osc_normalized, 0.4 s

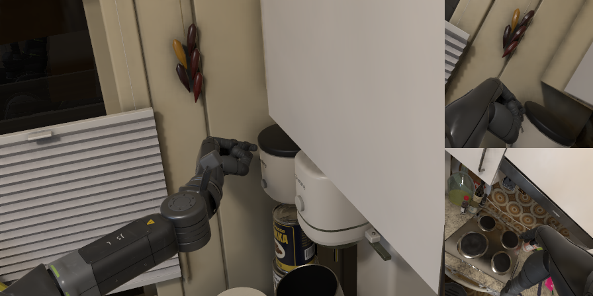R 302 12 1488, 0 0 -100, 100 0 0, 96, tips 15 -12 123, 21 106 124, 4 106 125, -13 107 122, -28 104 102. L 521 812 1333, 91 37 -19, 28 -88 -37, 0, tips 22 -44 80, 18 -46 124, 6 -43 74, -10 -40 66, -22 -38 60. Camera 299 -24 1759, 18 88 -44, 96 -25 -10

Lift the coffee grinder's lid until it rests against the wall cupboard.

[-0.015, 0.003, 0.003, 0.000, 0.000, 0.000, -1.00, 0.000, 0.000, 0.000, 0.000, 0.000, 0.000, 0.000, 0.000, 0.000, 0.000, 0.000, 0.000, 0.000, 0.000, 0.000, 0.042, 0.002, 0.005, 0.000, 0.000, 0.000, 1.00, 0.000, 0.000, 0.000, 0.000, 0.000, 0.000, 0.000, 0.000, 0.000, 0.000, 0.000, 0.000, 0.000, 0.000, 0.000]
